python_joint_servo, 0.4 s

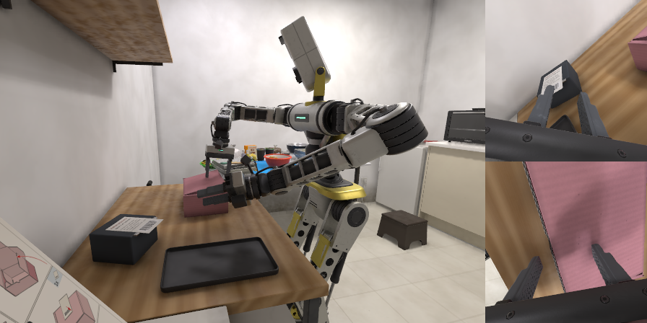R joints 97 23 -102 99 87 -78 -14, 450 -53 959, 13 0 -99, 99 0 13, 73. L joints 88 70 -122 117 -36 -37 72, 528 254 977, 93 -27 -23, -35 -57 -74, 35. Torso joints 435. Base. Camera 574 879 1202, -24 -95 -20, -97 24 0
right.servo_j([1.685, 0.405, -1.783, 1.729, 1.525, -1.357, -0.237])
right.gripper.move(0.073)
left.servo_j([1.529, 1.219, -2.128, 2.047, -0.634, -0.648, 1.261])
left.gripper.move(0.035)
torso.move(0.435)
base.move(0.000, 0.000, 0.000)

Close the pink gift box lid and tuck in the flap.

right.servo_j([1.630, 0.375, -1.772, 1.613, 1.620, -1.388, -0.338])
right.gripper.move(0.072)
left.servo_j([1.663, 1.228, -2.193, 1.905, -0.579, -0.373, 0.991])
